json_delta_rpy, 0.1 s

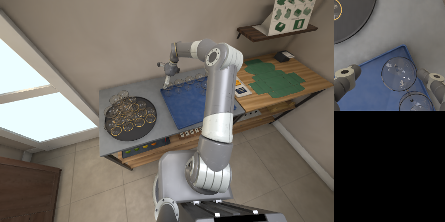R 740 119 178, 4 26 -97, 98 -19 -1, 100, tips 0 -63 176, 30 125 157, 0 61 178, -30 122 159. Camera 11 153 859, 55 -3 -84, -5 -100 0

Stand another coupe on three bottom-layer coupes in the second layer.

{"arm": {"position": {"x": 5.5, "y": -6.4, "z": -6.6}}}
